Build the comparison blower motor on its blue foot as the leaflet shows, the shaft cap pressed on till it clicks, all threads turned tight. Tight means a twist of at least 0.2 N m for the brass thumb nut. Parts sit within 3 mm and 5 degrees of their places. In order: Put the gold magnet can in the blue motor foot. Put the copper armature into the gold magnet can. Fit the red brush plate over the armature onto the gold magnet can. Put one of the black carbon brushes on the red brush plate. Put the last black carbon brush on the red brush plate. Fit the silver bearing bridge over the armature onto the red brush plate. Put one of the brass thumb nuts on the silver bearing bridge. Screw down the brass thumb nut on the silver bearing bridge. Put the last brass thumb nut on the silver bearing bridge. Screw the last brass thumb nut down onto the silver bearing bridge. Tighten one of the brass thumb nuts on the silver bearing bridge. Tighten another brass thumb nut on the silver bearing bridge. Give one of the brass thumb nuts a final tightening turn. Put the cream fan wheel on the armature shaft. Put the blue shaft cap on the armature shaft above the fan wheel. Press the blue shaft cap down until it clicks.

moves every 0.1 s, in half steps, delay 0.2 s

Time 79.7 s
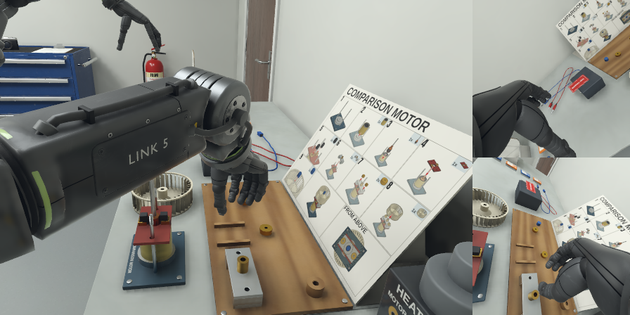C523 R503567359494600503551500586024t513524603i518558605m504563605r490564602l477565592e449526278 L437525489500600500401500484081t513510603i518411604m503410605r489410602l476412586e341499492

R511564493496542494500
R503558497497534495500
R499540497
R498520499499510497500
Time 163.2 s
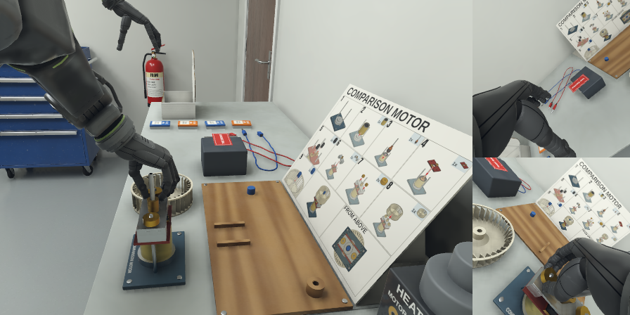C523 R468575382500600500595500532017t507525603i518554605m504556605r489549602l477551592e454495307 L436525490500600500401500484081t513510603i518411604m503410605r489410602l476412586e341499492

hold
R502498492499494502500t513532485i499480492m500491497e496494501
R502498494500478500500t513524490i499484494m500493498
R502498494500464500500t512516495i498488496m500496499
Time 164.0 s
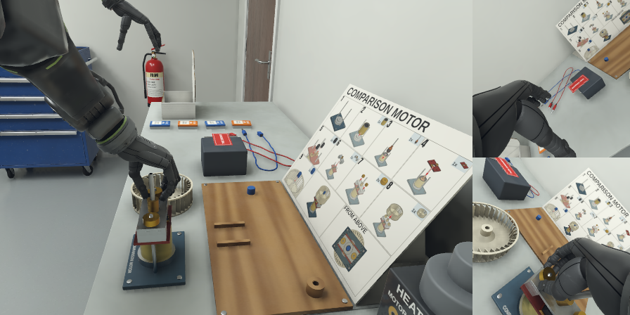C523 R468575382500600500589500546018t514524604i519555606m503555605r489549602l477551592e453495304 L437525489500600500401500484081t513510603i518411604m503410605r489410602l476412586e341499492

R497498497500450500500t499504499i500495499
R497498497500458500500t498503499i500496499
Rt498502500
hold
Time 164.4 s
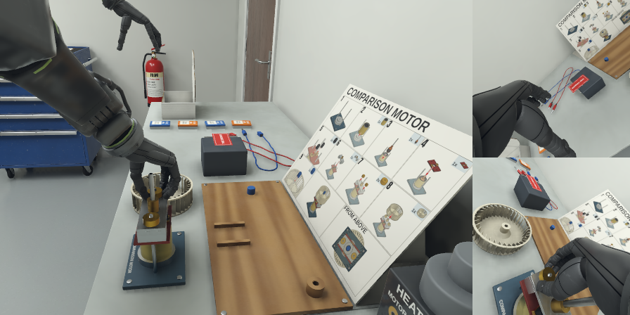C523 R468575382500600500572500569020t515523604i518555606m504555605r489549602l477551592e452495299 L437525489500600500401500484081t513510603i518411604m503410605r489410602l476412586e341499492

Rt497501500i500496499
hold
Ri500497499
Rt497505499i500495499m500498500
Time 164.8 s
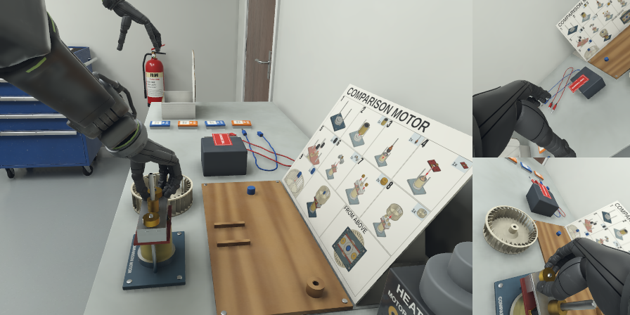C523 R468575382500600500564500577021t514522605i518555606m504556605r489549602l477551592e451494298 L437525489500600500401500484081t513510603i518411604m503410605r489410602l476412586e341499492

Rt499518494i499488496m500495498
Rt502532486i499480493m500491496
R499500497500514500500t504539478i499475489m500488494
R499498497500530500500t503538479
R501498498500544500500i499473488m501487495r500499500l500499500
R501498496500550500500e508502526
R501498496501550498500
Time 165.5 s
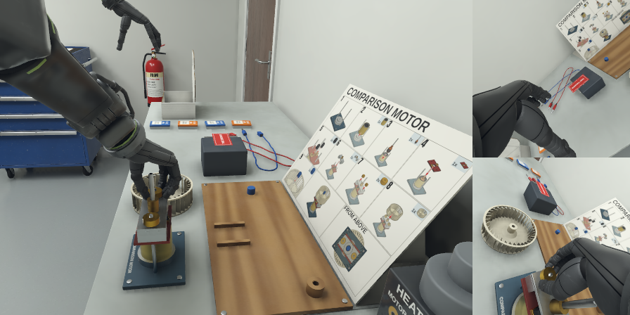C523 R468575382500600500569500573017t513525604i516555605m502555605r489549602l477551592e452495298 L436525489500600500401500484081t513510603i518411604m503410605r489410602l476412586e341499492

R501498496501550498500
R502498494500552500500
R502498494500550500500
R502498492500536500500t511537479i499476489m500485494e504494533
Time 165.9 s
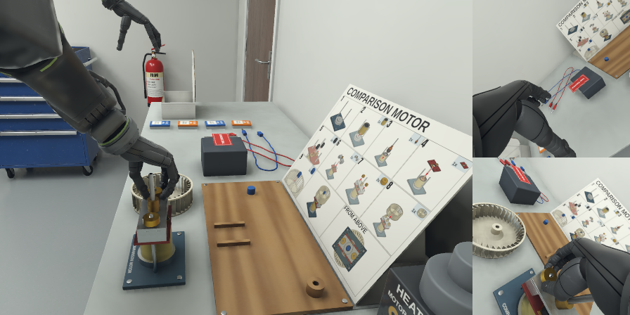C523 R468575382500600500586500552017t508525604i518554605m503556605r489548602l477550592e453495303 L436525489500600500401500484081t513510603i518411604m503410605r489410602l476412586e341500492

hold
Rt513537479
hold
hold
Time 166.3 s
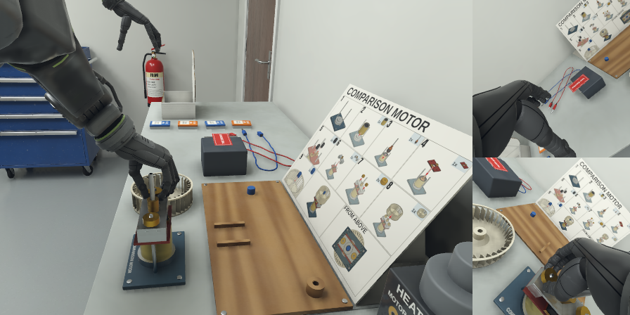C523 R468575383500600500595500532017t507525604i517553605m502555605r489548602l477550592e454495308 L436525490500600500401500484081t513510603i518411604m503410605r489410602l476412586e341499492

R501498492500486500500t512535482i500477490m502489496
R501498492500470500500t512529488i500481493m502491497
R501498492498458499500t511521493i500485495m501494498
R501498492500452500500t507513496i501488496m501496498
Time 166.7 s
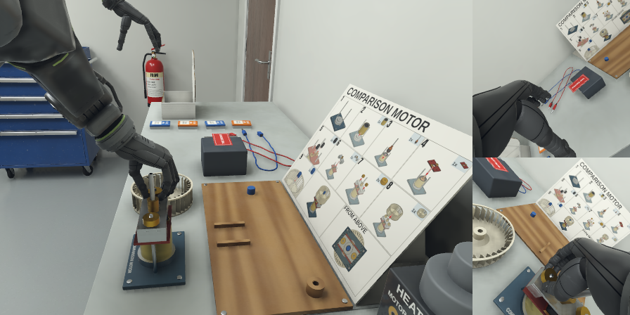C523 R468575383500600500594500535017t509525604i516554605m502555606r489548602l477550592e454495307 L436525490500600500401500484081t513510603i518411604m503410605r489410602l476412586e341499492

R499500496500450500500t503509498i499490497m500497499e490498467
R499500497500450500500t500506498i499491497m500498499
R499500497500450500500t498505499i499492498m500499500
R499498497500452500500t497504499i499493498
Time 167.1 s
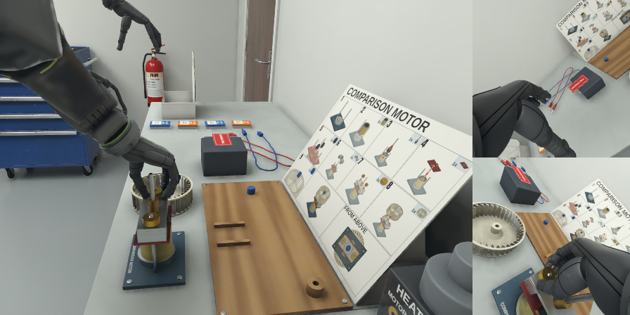C523 R468575382500600500581500559019t516524605i518555606m503554605r489548602l477550592e453495301 L437525489500600500401500484081t513510603i518411604m503410605r489410602l476412586e341499492

R499498497501466498500t496503499m501500500
Ri500494499
Rt495503499
Ri500495499
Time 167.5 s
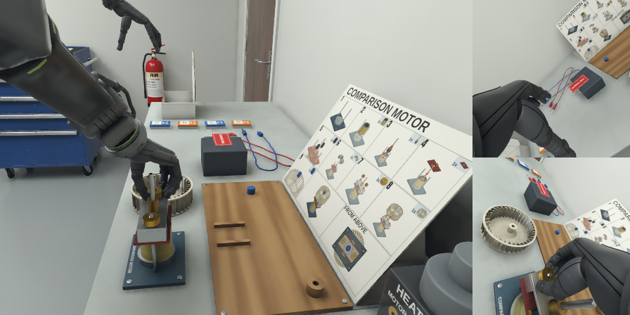C523 R468575382500600500565500576021t516522605i517556606m503555605r489548602l477550592e451494298 L437525489500600500401500484081t513510603i518411604m503410605r489410602l476412586e341500492

Rt498503500
hold
Rt500512497i500490497m500497499
Rt502526490i500482494m500493497
R497500497500508500500t504539480i499475489m500489495
R496500499500522500500t505540478i499473488m500489495
R498498499500536500500m501488495r500499500l500499500
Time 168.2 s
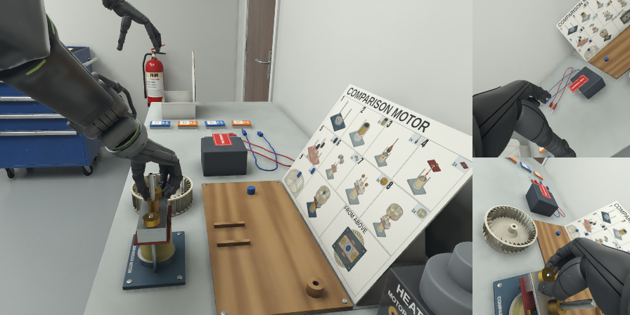C523 R469575382501600500564500577019t513523604i518555606m503554605r489548602l477550592e451494297 L437525489500600500401500484081t513510603i518411604m503410605r489410602l476412586e341500492

R500498500500546500500i496473488m501487495e509502524
R501498496500550500500i498473488
R501500496500552500500t510539478
R501500496500552500500e509494537
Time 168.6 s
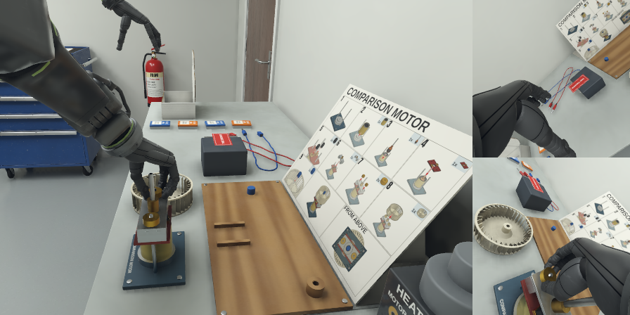C523 R468575382500600500575500566017t508525604i519554606m503555605r489547602l477549592e452496299 L436525489500600500401500484081t513510603i518411604m503410605r489410602l476412586e341500492

R501498496500550500500
R501498496500542500500t515538478m501486494
R499498496500526500500t515536481i496476489m501488495
Rt517537480i496475488m501488495
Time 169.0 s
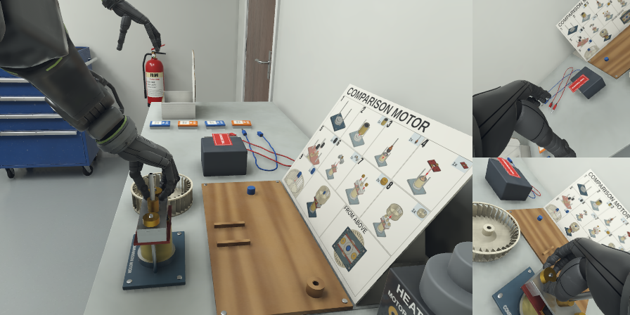C523 R468575382500600500591500541015t505526603i520553606m503554605r489547602l477549592e454495305 L436525489500600500401500484081t513510603i518411604m503410605r489410602l476412586e341500492

Rt517538478i496474487m501487494
R499498496500502500500t518538478
hold
hold
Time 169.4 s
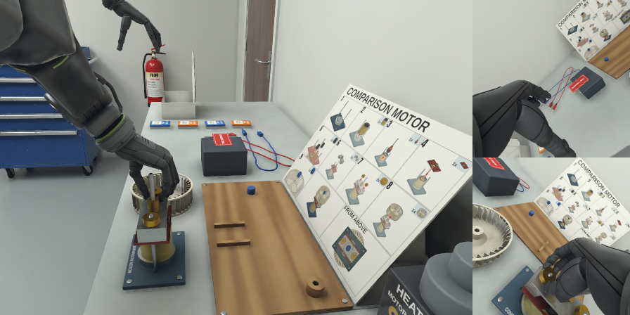C523 R468575382500600500595500531015t505526603i521553606m503554605r489547602l477549592e454495308 L437525489500600500401500484081t513510603i518411604m503410605r489410602l476412586e341500492

R499498497500486500500t517537479i497475488m501491496
R499498497500470500500t517530486i497478491m501493498
R499498497500456500500t516523491i497482493m501496498
R499500497500452500500t511515496i500487496m501498500e492498468
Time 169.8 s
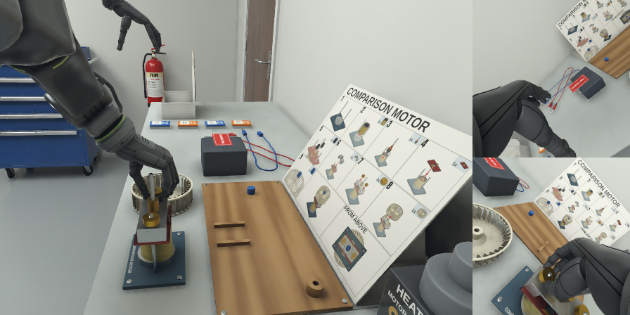C523 R468575382500600500595500532016t508525604i519554606m502553605r489547602l477549592e454495307 L437525489500600500401500484081t513510603i518411604m503410605r489410602l476412586e341500492

R498500499500450500500t506511497i502489497m501499500
R496500501500450500500t501509498i501490497m501501500
R495500503500450500500t499507498i500491497
R496500501500452500500t498506499i501492498m500501500
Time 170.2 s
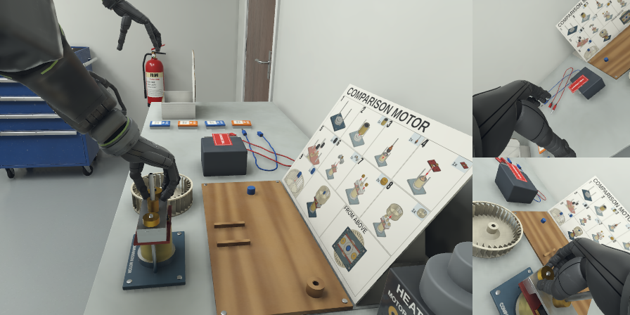C523 R469575381500600500583500555018t516523605i517556606m503552605r489547602l477549592e453495301 L437525489500600500401500484081t513510603i518411604m503410605r489410602l476412586e341499492

R496498501500466500500t497505499
Rt498504499i500493499
Rt497504499i500494499
hold
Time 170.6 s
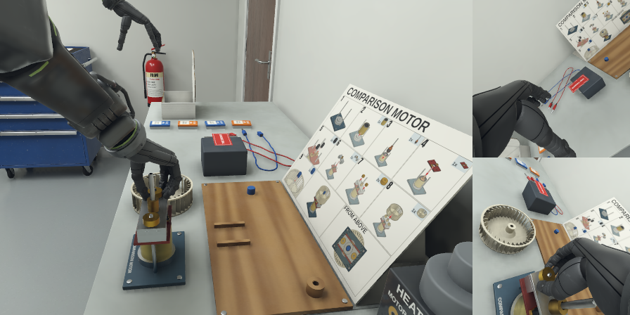C523 R468575382500600500566500575020t515522605i518555606m503554605r489547602l477549592e452495298 L437525489500600500401500484081t513510603i518411604m503410605r489410602l476412586e341499492

Rt497504499
R497500497i500495499
Rt498513497i499490497m501496499
R497500497500498500500t500527490i499482494m501492497
R499500497500506500500t502539480i499475489m501488495
R499500497500522500500t503540477i499473487m501487494
R499500497500538500500i499472487r500499500l500499500e507504517
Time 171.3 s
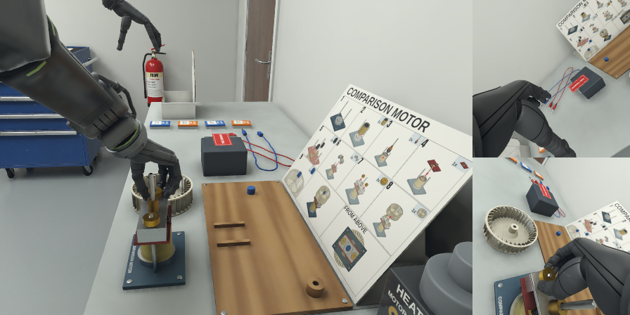C523 R468575382500600500564500577018t515524605i518555606m503554605r489547602l477549592e451495297 L437525489500600500401500484081t513510603i518411604m503410605r489410602l476412586e341499492

R499498496500546500500t503539478m501486494
R501498496500550500500
R501500496500550500500
R501500496500552500500e510496539
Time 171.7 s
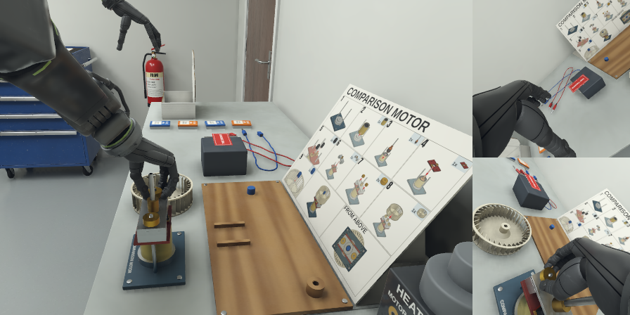C523 R468575382500600500578500563017t511525604i518554606m504555606r489546602l477548592e452495299 L436525489500600500401500484081t513510603i518411604m503410605r489410602l476412586e341500492

R502500494500552500500
R502500494500542500500t511539478i498475488m500484493
R502500492500528500500
hold
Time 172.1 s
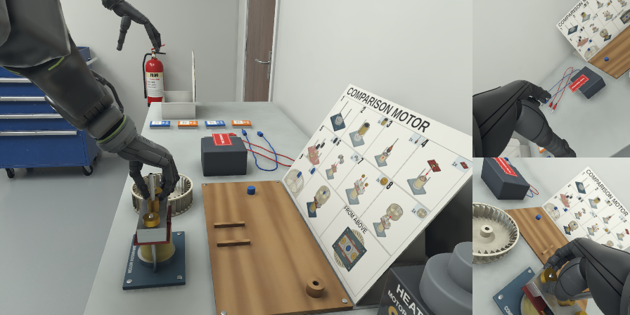C523 R468575382500600500592500538016t506525604i519552606m505556606r489546602l477548592e454495305 L436525490500600500401500484081t513510603i518411604m503410605r489410602l476412586e341499492

Rt515539478m499483493
R501500492
Rt516539477i498475488
Rt513532486i498481492m500487495
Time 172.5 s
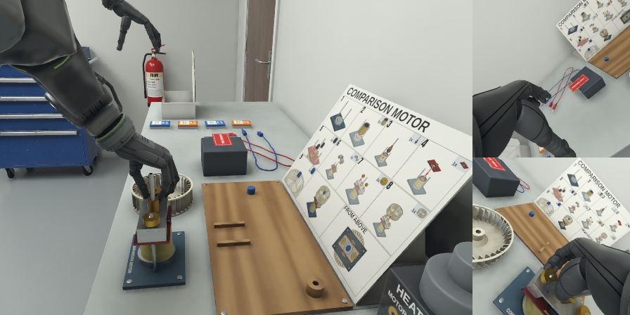C523 R468575383500600501595500531016t506525604i518552606m504556606r489546602l477548592e455496308 L436525490500600500401500484081t513510603i518411604m503410605r489410602l476412586e341499492

Rt504512497i499493498m501496499
Rt499500500i500501500m501501500r500501500l500501500
Rt499499500m501502500r500502500l500502500
Rt500499500i500501500m500502500r500503500l500503500
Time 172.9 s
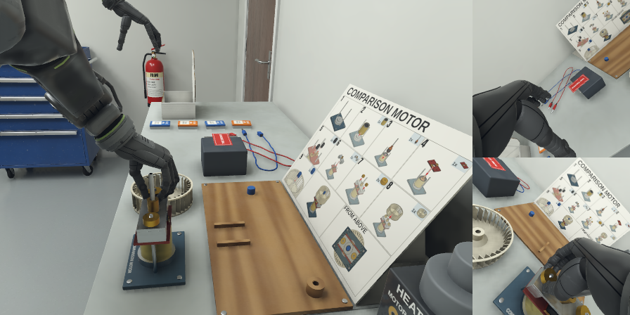C523 R468575383500600501595500531018t506524604i518553606m503556606r489546602l477548592e455496308 L437525489500600500401500484081t513510603i518411604m503410605r489410602l476412586e341499492

Rt500498499i499501499m500503500r500503500l500503500
Rt501494499i499504499m500505500r500507500l500507500
Rt504493500i499507499m500508500r500512500l499512500
Rt505495501i499507500m500508500r500512500l500510500
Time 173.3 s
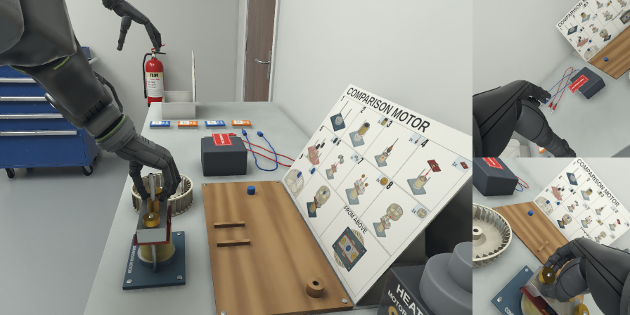C523 R468575382500600500595500530023t506522604i519557606m504558606r489549602l477551592e454495307 L437525489500600500401500484081t513510603i518411604m503410605r489410602l476412586e341499492

Rt505499501i499503500l501507500
R499496497500502500500i500499500m500502499r500503500l501503500
R499480497500512500500i500498500m500497500
R497462495500522500500m500495500
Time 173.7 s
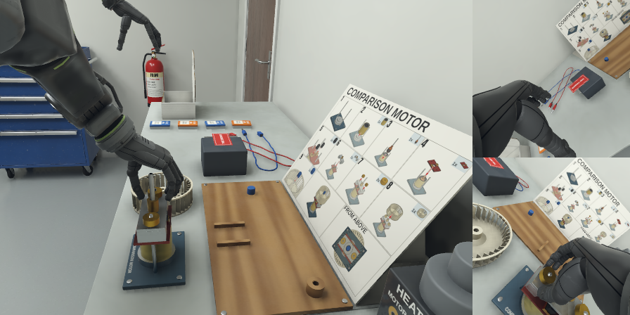C523 R468575382500600500595500530036t511516604i518563605m504566606r489562602l477562592e454495308 L437525489500600500401500484081t513510603i518411604m503410605r489410602l476412586e341499492

R500458481500526500500
R504464461500522500500e483476475
R507478439500514500500e480486451
R510490425e478494432
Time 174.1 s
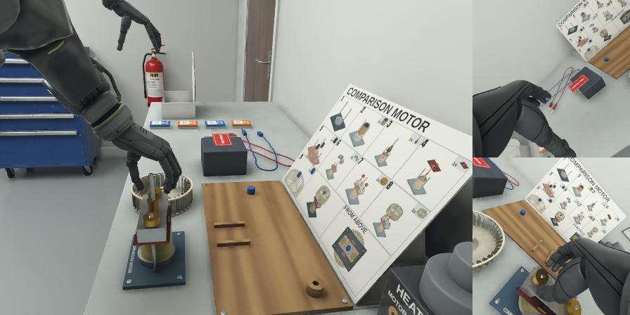C523 R468570380500600500598500519032t512517605i518561605m504562605r489562602l477563592e453493308 L437525489500600500401500484081t513510603i518411604m503410605r489410602l476412586e341499492

R512496420e476504420
R510502419e474508420
R507510433498506499500
R505522451498512499500
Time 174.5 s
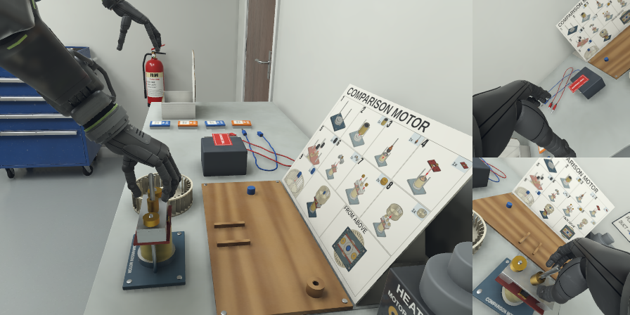C523 R470568369500600500599500515032t512517605i518561605m504561605r489562602l477563592e450491298 L437525489500600500401500484081t513510603i518411604m503410605r489410602l476412586e341499492

R503534472498516499500
R501540485500518500500
R500530494
R499516497
